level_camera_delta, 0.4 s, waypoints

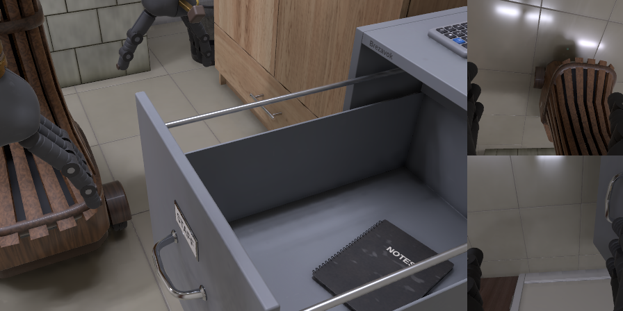R -220 350 380, 0 100 0, 91 0 42, 126, tips 0 -75 145, 23 74 147, 0 74 147, -23 74 147. L -119 398 810, -16 99 1, -85 -13 -50, 126, tips 0 76 145, 23 -74 147, 0 -74 147, -23 -74 147. Camera 1066, 1 61 80, 100 -1 0

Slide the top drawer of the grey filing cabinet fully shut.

R500500500 L406482393506483527500
